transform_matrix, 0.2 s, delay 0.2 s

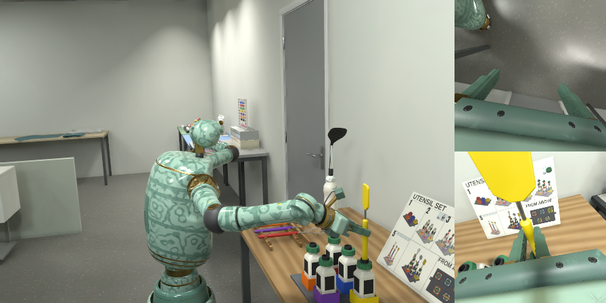R 527 -728 1049, 91 -1 -42, -1 -100 0, 15. L 196 676 965, 0 0 -100, 0 100 0, 110. Base. Camera -64 -1811 1502, 17 97 -16, 98 -18 -5
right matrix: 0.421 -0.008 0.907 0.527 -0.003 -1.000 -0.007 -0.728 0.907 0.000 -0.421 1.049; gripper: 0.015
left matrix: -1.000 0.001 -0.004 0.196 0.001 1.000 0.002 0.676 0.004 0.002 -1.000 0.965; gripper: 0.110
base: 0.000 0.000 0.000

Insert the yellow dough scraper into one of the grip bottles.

right matrix: 0.421 -0.007 0.907 0.527 -0.003 -1.000 -0.006 -0.728 0.907 0.000 -0.421 0.990; gripper: 0.000
left matrix: -1.000 0.001 -0.003 0.196 0.001 1.000 0.002 0.677 0.003 0.002 -1.000 0.965
